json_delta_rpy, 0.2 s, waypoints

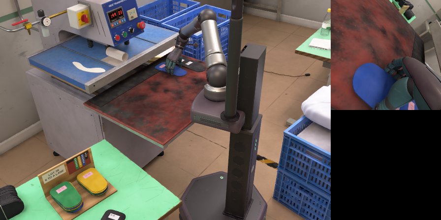R 465 -324 157, 8 0 -100, 14 99 1, 88, tips 15 -11 123, 21 92 126, 4 93 125, -12 87 122, -28 88 109. Base. Camera -477 1481 1296, 41 -71 -58, -88 -47 -5

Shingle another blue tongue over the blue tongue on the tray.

{"arm": {"position": {"x": 0.1, "y": 1.9, "z": 0.0}, "rotation": {"roll": 0.0, "pitch": 0.5, "yaw": -0.6}, "grip": 0.76, "thumb": {"thumb_x": 0.0, "thumb_y": 2.5, "thumb_z": 0.5}, "index": {"index_x": 0.0, "index_y": -2.6, "index_z": 0.2}, "middle": {"middle_x": 0.0, "middle_y": -1.7, "middle_z": 0.0}, "ring": {"ring_x": 0.0, "ring_y": -0.5, "ring_z": 0.0}}, "base": {"forward": 0.6, "left": -0.3, "turn_left": 0.0}}
